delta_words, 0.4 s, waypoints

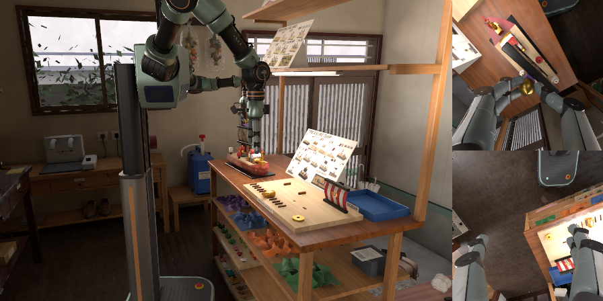R 94 230 1036, 0 100 0, 2 0 100, 126, tips 0 -75 146, 12 74 147, -12 74 147. L 125 277 1930, 1 100 0, -95 1 32, 16, tips 0 18 146, 12 -14 146, -12 -16 147. Base. Camera 593, 0 24 97, 100 1 0

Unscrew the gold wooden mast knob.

R right 0 tipaway 0 L near 2 ccw 54 close 15t500487495i500508497m500511497 B500500500
